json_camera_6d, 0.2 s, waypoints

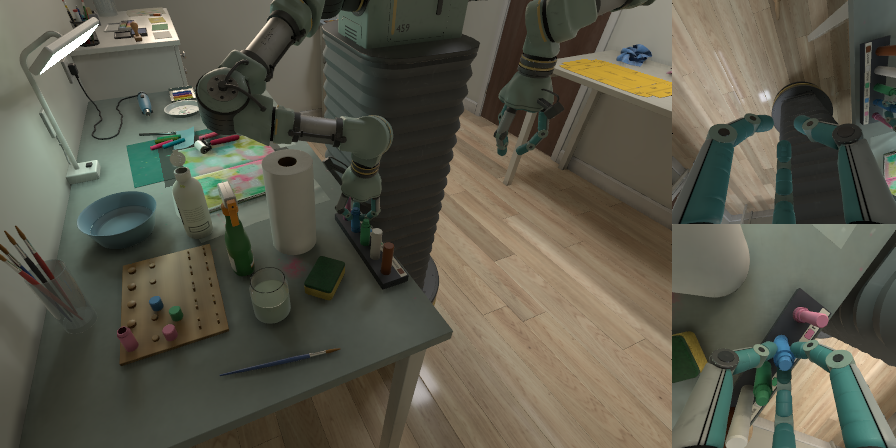R 50 -27 919, -7 61 79, 88 -33 34, 18, tips 0 -17 146, 14 9 146, -14 8 146. L 363 -164 783, 0 76 65, -80 39 -46, 28, tips 0 22 147, 19 -11 147, -19 -11 146. Base. Camera 648, 0 -77 -64
{"right": {"position": [0.050, -0.027, 0.919], "rotation": [-0.468, -0.721, 0.511, 0.881, -0.333, 0.337], "gripper": 0.018, "thumb": [0.000, -0.017, 0.146], "index": [0.014, 0.009, 0.146], "middle": [-0.014, 0.008, 0.146]}, "left": {"position": [0.363, -0.164, 0.783], "rotation": [0.600, 0.519, -0.608, -0.800, 0.390, -0.457], "gripper": 0.028, "thumb": [0.000, 0.022, 0.147], "index": [0.019, -0.011, 0.147], "middle": [-0.019, -0.011, 0.146]}, "base": [0.000, 0.000, 0.000]}

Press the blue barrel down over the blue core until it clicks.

{"right": {"position": [0.056, -0.027, 0.918], "rotation": [-0.469, -0.720, 0.512, 0.880, -0.333, 0.338], "gripper": 0.003, "thumb": [0.000, -0.007, 0.142], "index": [0.002, 0.001, 0.140], "middle": [-0.001, 0.000, 0.139]}, "left": {"position": [0.363, -0.164, 0.783], "rotation": [0.600, 0.519, -0.609, -0.800, 0.389, -0.457], "gripper": 0.028, "thumb": [0.000, 0.022, 0.147], "index": [0.020, -0.011, 0.146], "middle": [-0.019, -0.011, 0.146]}, "base": [0.000, 0.000, 0.000]}
